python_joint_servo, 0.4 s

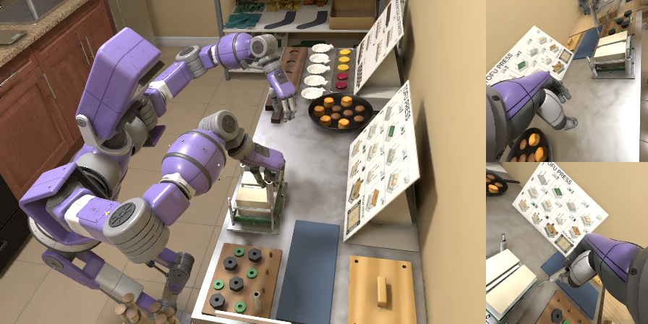R joints 146 30 -90 107 -100 79 -115, 524 -11 198, 0 0 -100, 97 25 -1, 6, tips 16 31 124, 16 59 126, 6 45 65, -10 42 58. L joints 129 81 -78 96 111 -75 -29, 493 364 150, 1 -1 -100, -70 71 -1, 42, tips 15 -18 125, 23 -76 125, 6 -75 126, -10 -40 66. Torso joints 337. Base. Camera 705 -759 936, -24 72 -65, 97 23 -10
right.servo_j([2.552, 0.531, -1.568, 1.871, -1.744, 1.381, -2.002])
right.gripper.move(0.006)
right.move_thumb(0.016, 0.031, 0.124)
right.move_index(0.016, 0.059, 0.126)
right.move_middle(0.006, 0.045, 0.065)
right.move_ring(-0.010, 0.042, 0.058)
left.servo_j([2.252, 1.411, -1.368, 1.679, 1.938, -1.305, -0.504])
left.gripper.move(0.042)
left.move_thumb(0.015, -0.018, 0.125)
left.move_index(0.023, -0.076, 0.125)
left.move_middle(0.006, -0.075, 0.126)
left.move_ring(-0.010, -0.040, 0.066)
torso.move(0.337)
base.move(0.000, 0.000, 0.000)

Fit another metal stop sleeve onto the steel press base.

right.servo_j([2.551, 0.508, -1.564, 1.860, -1.745, 1.381, -2.001])
right.gripper.move(0.000)
right.move_thumb(0.017, 0.038, 0.122)
right.move_index(0.017, 0.052, 0.123)
right.move_ring(-0.010, 0.041, 0.059)
left.servo_j([2.252, 1.411, -1.368, 1.679, 1.939, -1.304, -0.505])
left.gripper.move(0.043)
left.move_index(0.023, -0.075, 0.125)
left.move_ring(-0.010, -0.040, 0.065)
